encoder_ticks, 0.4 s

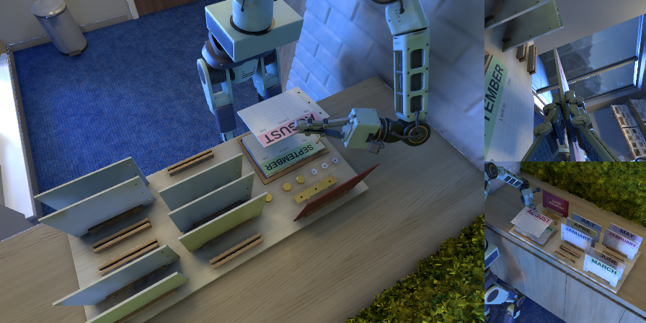R joints -28 72 -24 73 -32 105 57, 448 -90 145, -55 -83 -6, -11 0 99, 3. Torso joints 389. Base. Camera 723 -443 687, -41 26 -87, 49 87 3
1727,2871,1777,2877,1682,3237,2698,3,389,0,0,2048

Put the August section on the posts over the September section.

1739,2974,1797,2759,1680,3297,2649,0,389,0,0,2048
